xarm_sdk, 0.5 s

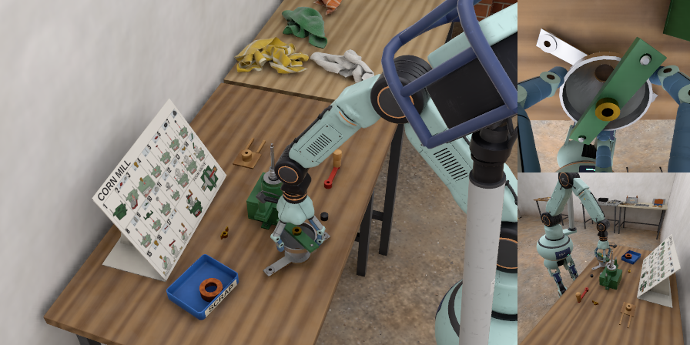R 433 157 880, 0 -1 -100, -9 -100 1, 91, tips 0 -51 146, 47 28 147, -47 27 147. Base. Camera -318 901 2075, 56 -48 -67, -68 -73 -6
arm.set_servo_cartesian([433.4, 156.7, 879.6, 179.5, 0.0, -5.1])
arm.set_gripper_position(546)
arm.move_thumb(0.0, -51.2, 146.1)
arm.move_index(47.4, 28.2, 146.5)
arm.move_middle(-47.3, 27.1, 146.5)
base.move(0.0, 0.0, 0.0)

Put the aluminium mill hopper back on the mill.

arm.set_servo_cartesian([444.6, 131.8, 983.9, 179.6, -0.1, 2.4])
arm.set_gripper_position(458)
arm.move_thumb(0.0, -6.1, 130.8)
arm.move_index(-8.8, -5.3, 118.8)
arm.move_middle(8.6, -4.4, 118.7)
